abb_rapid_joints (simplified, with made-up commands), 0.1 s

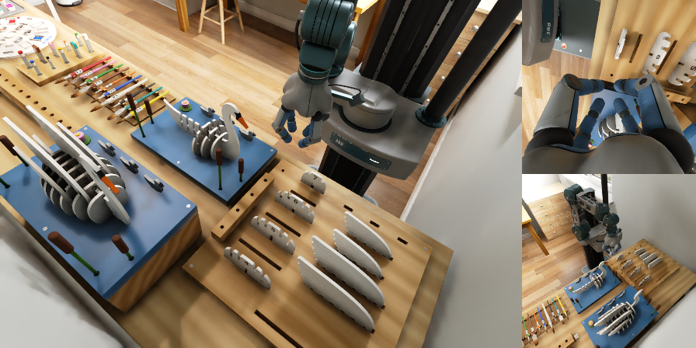R joints 91 -109 -3 118 2 66 46, 336 -81 1009, -1 -1 -100, 87 -50 0, 31, tips 0 -25 157, 25 0 158, 0 25 157, -24 0 157. Torso joints 583. Base. Camera 802 110 1491, -52 -31 -80, -59 81 7
MoveAbsJ [90.9,-108.6,-3.3,118.3,1.6,65.6,46.0], v10, fine, tool0;
g_MoveTo 30.6;
Set_thumb [0.0,-24.7,157.1];
Set_index [25.0,0.0,157.7];
Set_middle [0.0,24.9,157.5];
Set_ring [-24.5,0.0,157.0];
Set_torso [582.5];
Set_base [0.0,0.0,0.0];

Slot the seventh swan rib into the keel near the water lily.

MoveAbsJ [87.4,-113.6,0.6,118.8,-0.1,60.9,66.7], v400, fine, tool0;
g_MoveTo 30.5;
Set_thumb [0.0,-24.6,156.6];
Set_index [24.6,0.0,156.9];
Set_middle [0.0,24.6,156.8];
Set_ring [-25.2,0.0,156.6];
